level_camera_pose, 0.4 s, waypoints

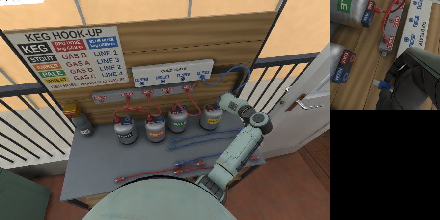R 344 625 585, 36 43 83, -90 -6 42, 5, tips 22 38 129, 24 71 129, 8 54 76, -14 52 67. Base. Camera 953, 0 78 63, 100 0 0
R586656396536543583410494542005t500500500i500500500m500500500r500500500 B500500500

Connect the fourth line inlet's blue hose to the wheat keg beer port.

R586665413537542583410494543000t502512494i502490496
